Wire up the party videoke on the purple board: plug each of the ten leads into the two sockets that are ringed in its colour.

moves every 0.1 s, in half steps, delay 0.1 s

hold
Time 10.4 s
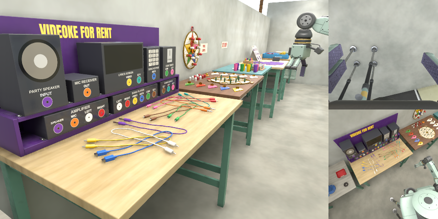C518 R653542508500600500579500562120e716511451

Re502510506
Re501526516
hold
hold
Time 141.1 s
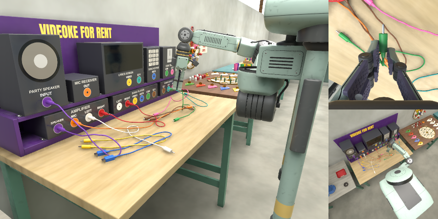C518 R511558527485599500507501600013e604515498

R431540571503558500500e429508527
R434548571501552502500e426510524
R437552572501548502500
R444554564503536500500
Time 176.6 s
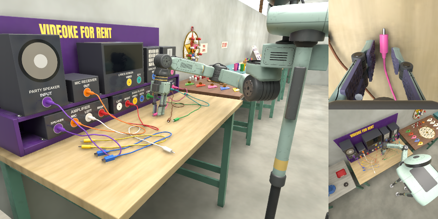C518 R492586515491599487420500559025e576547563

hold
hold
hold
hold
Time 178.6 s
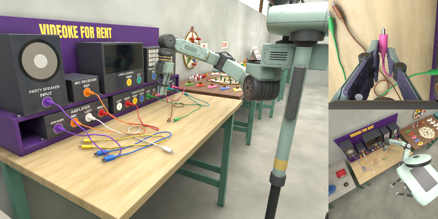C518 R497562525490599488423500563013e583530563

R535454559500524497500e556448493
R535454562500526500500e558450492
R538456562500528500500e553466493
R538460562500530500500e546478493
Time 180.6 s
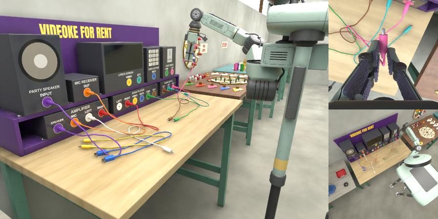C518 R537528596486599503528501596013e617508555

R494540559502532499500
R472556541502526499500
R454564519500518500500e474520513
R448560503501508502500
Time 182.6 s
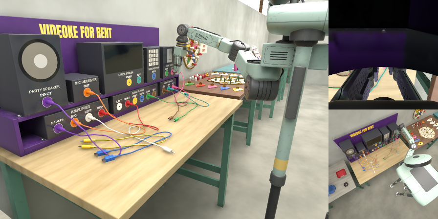C518 R521548612488599508552500585013e600517561

R489500506503500503500
R482500510502500506500
R478498510503500507500
R478498510
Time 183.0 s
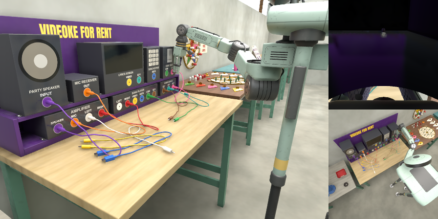C518 R520548612487599508552500585013e599517561

R481498508505500506500
hold
hold
hold
R494498502503500503500e507492497
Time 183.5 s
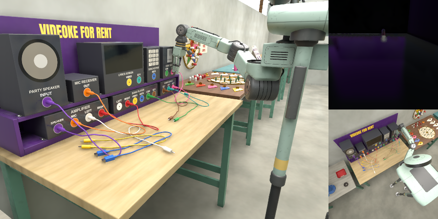C518 R519548613487599509552500585013e598517561

R502498499501500502500
R503498497
hold
hold
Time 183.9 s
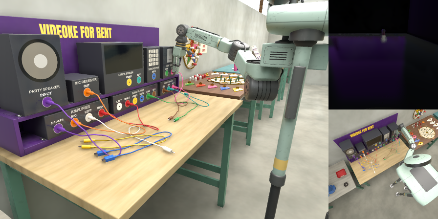C518 R519548613486599509552499585013e600516560

hold
R500500500500500500500
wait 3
R502500499500500500525
hold
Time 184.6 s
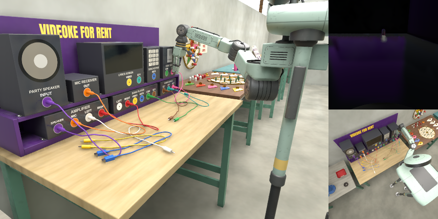C518 R519548613486599509552499585013e600516560

hold
hold
hold
hold
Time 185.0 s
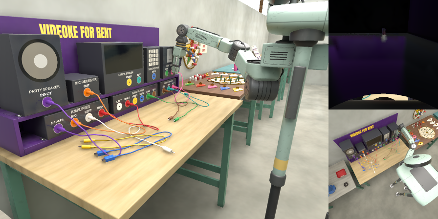C518 R519548613486599509552499585038e600516560

R500498500
R503476485
R506448467500498500500
R503440433500486500500
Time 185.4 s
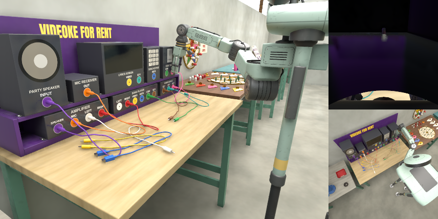C518 R519545611486599509552499585038e601514560

R493454403499472498500e527476489
R488474384499460498500e531484490
R487486376497454500500e526494494
R486496375497450500500e516504500
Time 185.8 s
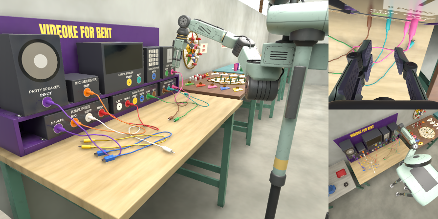C518 R518537593485599507536499593038e606511558

R485502380499446498500e508508504
R486506378499444498500e501510504
R487510379497444500500e492514506
R486516378497442500500e484518508
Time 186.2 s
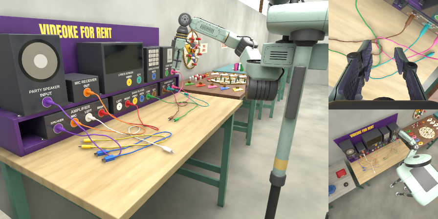C518 R516536567484599501499499600038e608511558

R487518382499444498500e475518510
R485524380499442498500e468520511
R486528385497444500500e461520509
R486536385497444500500e454524509
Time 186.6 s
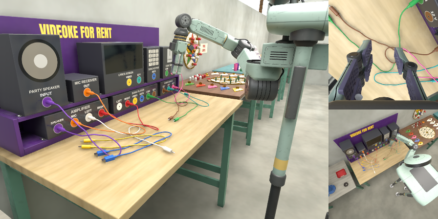C518 R512541539486599494454499589038e602516560

R486542385499446498500e447522507
R487552389499448498500e443522505
R488562396497452500500e443530505
R490576408497458500500e445538506
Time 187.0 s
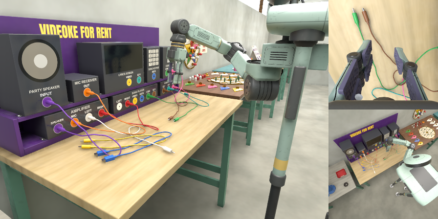C518 R510549518489599490427499568038e593519561

R492586427500470500500e455542505
R493580454500482500500e471538506
R495568475e487532506
R499540493
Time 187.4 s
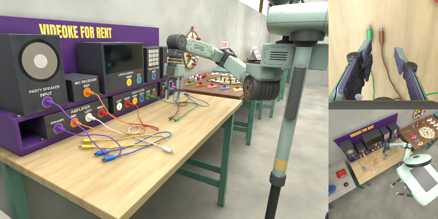C518 R508566502493599487413500549038e583527562

R502516499
hold
hold
R502524506498498501486
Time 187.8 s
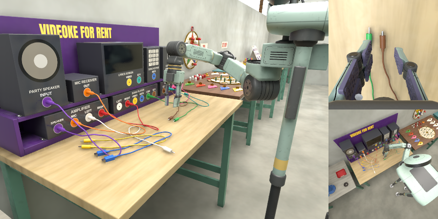C518 R508571501493599487413500549038e583529563

R503548510
R504560512500496500500
R505556509e512524506
R504546505
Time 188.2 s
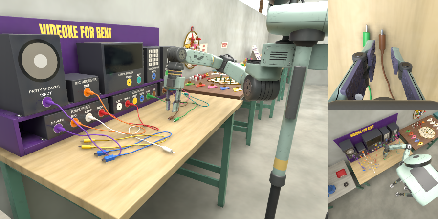C518 R509579503493599486412500547024e585535564

R501532502500500500500
R498516501
R500504500
R500502500
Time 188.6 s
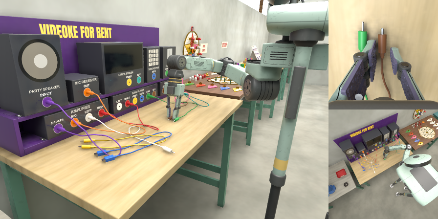C518 R509586503493599486411500546024e586538564

hold
R500502500500500500476
hold
hold
hold
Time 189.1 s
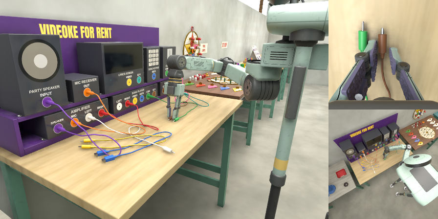C518 R509587503493599486411500546014e586538564

hold
hold
hold
hold
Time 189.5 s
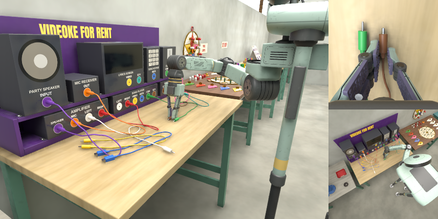C518 R509587503493599486411500546013e586538564

R498494501
R499466511
R497436525500506500500
R497422547500526500500e526456497
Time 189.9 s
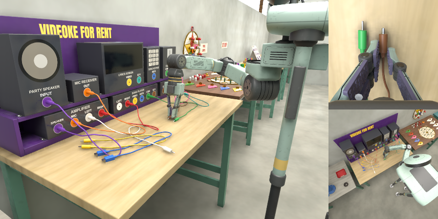C518 R509582505492599486412500547013e587535564

R494428562500548500500e535450495
R492440573500564500500e539454494
R492454576500574500500e538458493
R492468579500578500500e536460491
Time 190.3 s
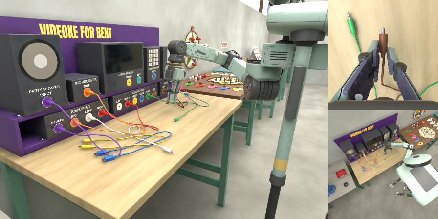C518 R508569516489599489430500572013e593528564

R492478582502578499500e531464490
R492490582502578499500e524468491
R490498586500582500500e519474492
R488508584500578500500e512478493
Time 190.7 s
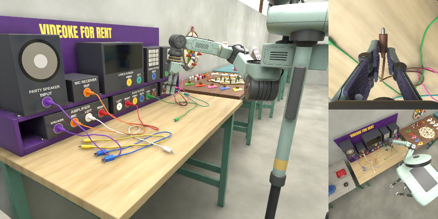C518 R506563534486599497482500598013e600520562

R485518587500578500500e502482493
R481530585503570500500e492490496
R477538583503560500500e483502501
R473542568503536500500e475512505
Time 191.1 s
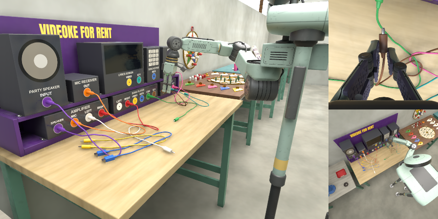C518 R502568554487599506542500591013e599517561

R471538547501514502500e474518506
R481524521
hold
R499500498
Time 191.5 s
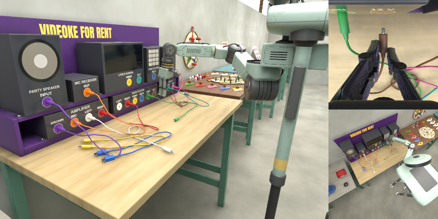C518 R498575563487599508552500585013e596520562

hold
R498500501
R489500506499500498500
R480500511
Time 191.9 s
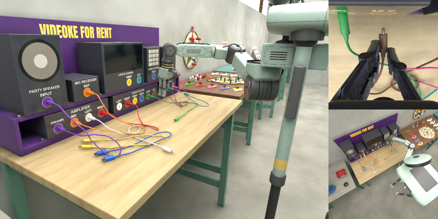C518 R498574563487599508552500585013e595520562

R480502511
R486500509
R489498506
R491500505
